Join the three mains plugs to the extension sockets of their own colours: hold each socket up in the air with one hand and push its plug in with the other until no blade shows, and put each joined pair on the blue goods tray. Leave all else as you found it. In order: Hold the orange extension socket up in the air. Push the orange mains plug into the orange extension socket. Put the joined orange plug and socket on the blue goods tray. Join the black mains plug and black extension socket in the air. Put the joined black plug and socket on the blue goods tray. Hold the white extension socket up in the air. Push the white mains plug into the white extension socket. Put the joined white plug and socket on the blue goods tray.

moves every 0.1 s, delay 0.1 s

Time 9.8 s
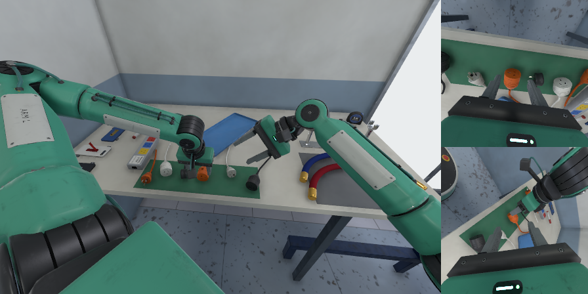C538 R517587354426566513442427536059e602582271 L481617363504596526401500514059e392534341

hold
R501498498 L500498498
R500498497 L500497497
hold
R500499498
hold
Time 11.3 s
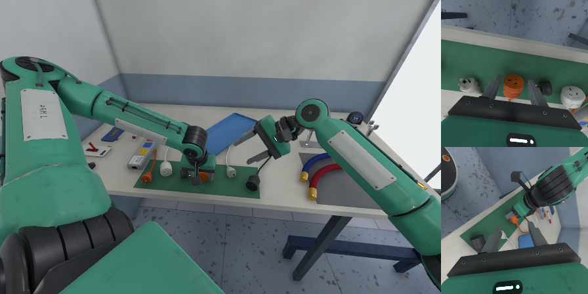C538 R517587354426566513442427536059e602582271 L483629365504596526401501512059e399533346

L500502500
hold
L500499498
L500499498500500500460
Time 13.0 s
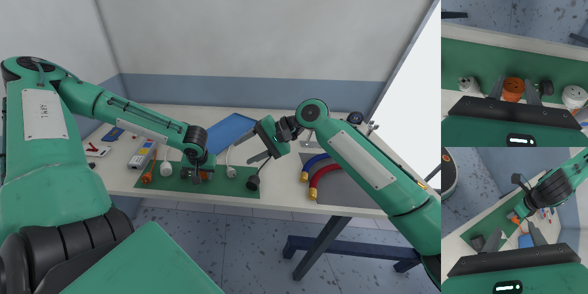C538 R516587354426565513442427536059e601582272 L483625366504597526401501512043e395532344

R488499506501500503500 L494476498499498496500
R488499507502500503500 L494490498498498495500
R488500507502500503500 L493497499498497494500e476553488
R489500507502500504500 L493497499499497494500e475586487
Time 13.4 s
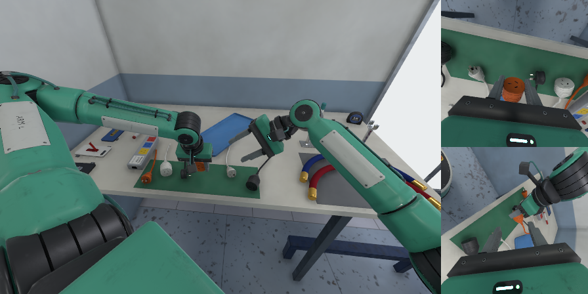C538 R511587357423562514445424534059e597584274 L481616366510597524401508509043e384547338

R489499507501500503500 L496494496498499494500e486601485
R488499506501500503500 L496481493496504494500
R490499505502500503500 L499468490496509494500
R495499502 L507465488497514498500
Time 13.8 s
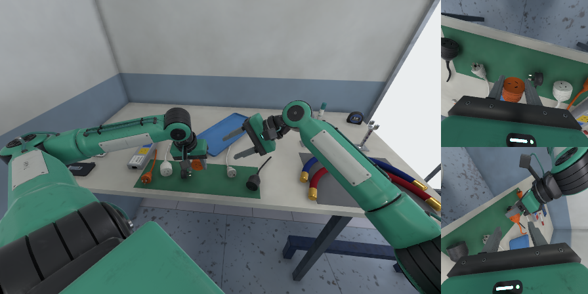C538 R507587360420558515449421533059e593586275 L479611364520596519402518510043e381580331

L517468489500517501500
L521477491501515503500e506399513
L521485492501513503500e513403508
L522488492502512503500e523424508
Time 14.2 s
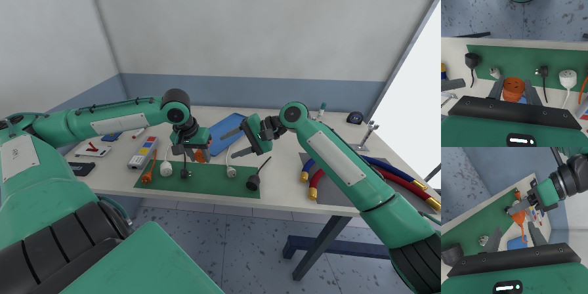C538 R506587361419557515450420532059e592586276 L486600360521597514406516531043e384545337

L522490492502511502500e525445508
R500499499 L520492493502509502500
L512495495501506501500
L505498497
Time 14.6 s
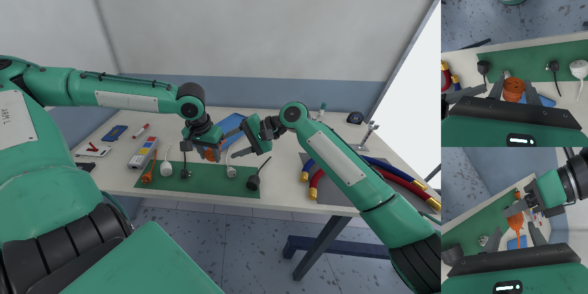C538 R505587361419557515450420532059e592586276 L494596358519597513412512545043e393527339

hold
hold
R497501500
R494505501500500501500
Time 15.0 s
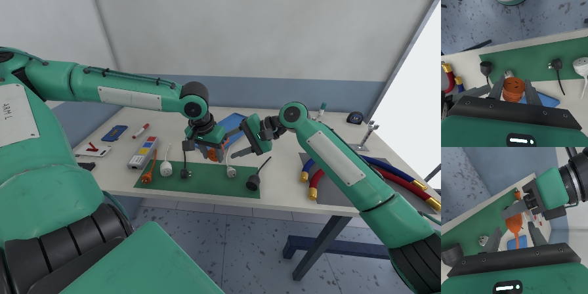C538 R505587361419557515450420532059e592586276 L495596357520597513412512546043e393527339

R488510503
R483514505499499501500
R481514504e484502506
R483512503
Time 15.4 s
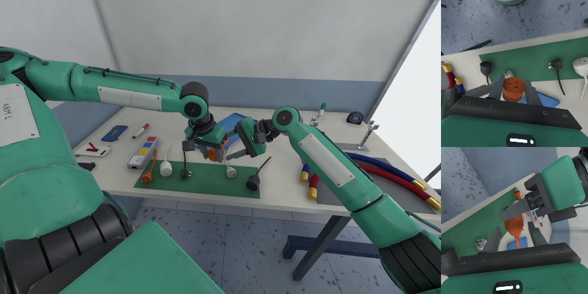C538 R499593364418556514450420533059e586588278 L495596357520597513412512546043e393527339

R488507501
R492504500
hold
hold
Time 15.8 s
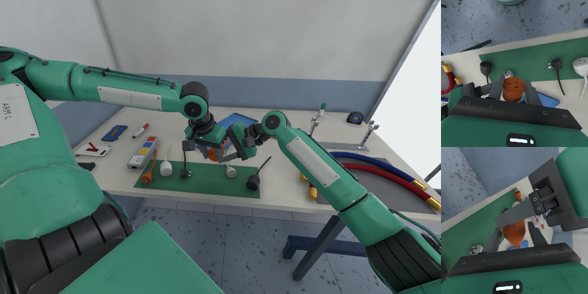C538 R495596365418556514450420533059e584588278 L495596357520597513412512546043e393527339

R500499498500500500460
R500499498500500500460
R500499498500500500460
R500498499501500500490
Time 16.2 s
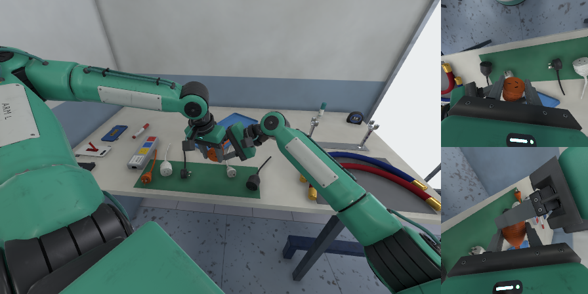C538 R495596365418556514450420533045e584588278 L495596357520597513412512546043e393527339

R500498499501500500490
R500499498500500500490
R500499498
hold
hold
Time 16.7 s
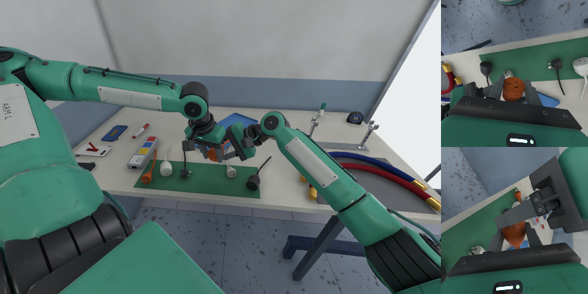C538 R495596365418556514450420533045e584588278 L495596357520597513412512546043e393527339

hold
hold
L500499499500500500516
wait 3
R501498500 L500499497
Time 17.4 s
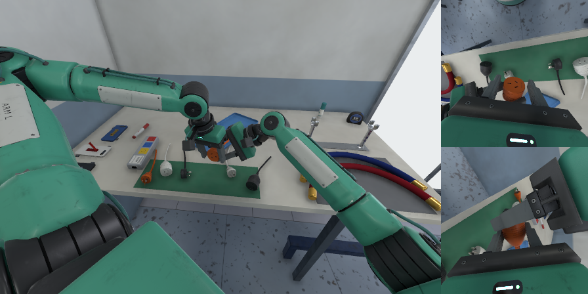C538 R495596365418556514450420533045e584588278 L495596357520597513412512546059e393527339

R503497504501501500500 L499499495
R505496506503502499500 L494501494
R506494506506505498500 L488503494499498501500
R506493504510508497500 L479505496498496501491
